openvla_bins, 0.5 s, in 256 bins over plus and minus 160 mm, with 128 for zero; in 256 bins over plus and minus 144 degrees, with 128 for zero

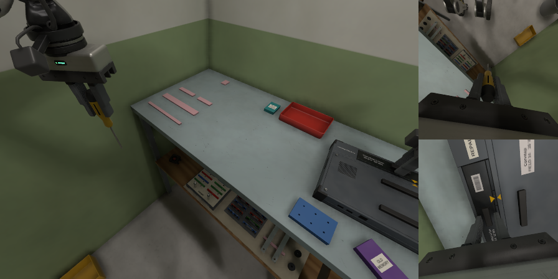R 544 77 490, 1 69 73, -61 58 -54, 26. L -228 -62 361, -1 69 72, -100 -7 5, 23. Base. Camera 1311, 0 -69 -72

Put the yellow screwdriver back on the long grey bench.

65 105 98 122 144 139 84 159 139 128 126 100 109 0 128 128 128
